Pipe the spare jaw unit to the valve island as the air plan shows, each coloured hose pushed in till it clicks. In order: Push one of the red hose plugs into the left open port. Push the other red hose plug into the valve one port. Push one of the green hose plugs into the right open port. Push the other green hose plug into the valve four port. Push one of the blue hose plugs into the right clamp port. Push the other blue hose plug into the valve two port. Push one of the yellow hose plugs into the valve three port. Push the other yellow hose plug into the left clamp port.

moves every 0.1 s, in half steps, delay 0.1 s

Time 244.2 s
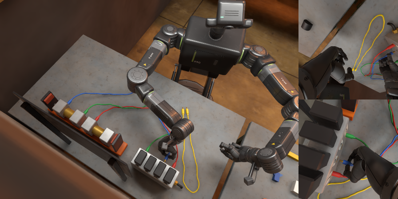C564 R528760300521578441431554548003t518534606i518558608m506545562r489543556l478542550e491712378 L583736308428535560466407513014t517474607i518432608m506457574r490459566l479461560e662706341

R498498502
hold
hold
hold
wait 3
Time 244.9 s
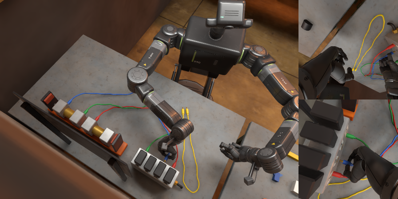C564 R528761300521578441431554548003t518534606i518558608m506545562r489543556l478542550e491712378 L583735308428535560466407513014t517474607i518432608m506457574r490459566l479461560e663706341

hold
hold
hold
hold
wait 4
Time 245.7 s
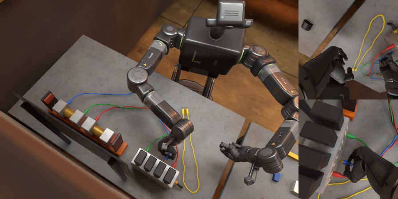C564 R528761300521578441431554548003t518534606i518558608m506545562r489543556l478542550e491712378 L583735308428535560466407513014t517474607i518432608m506457574r490459566l479461560e662706341

hold
hold
hold
hold
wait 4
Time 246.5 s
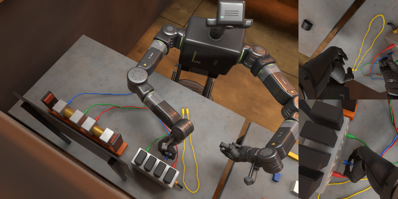C564 R528761300521578441431554548003t518534606i518558608m506545562r489543556l478542550e491712378 L583735308428535560466407513014t517474607i518432608m506457574r490459566l479461560e662706341

hold
hold
hold
hold
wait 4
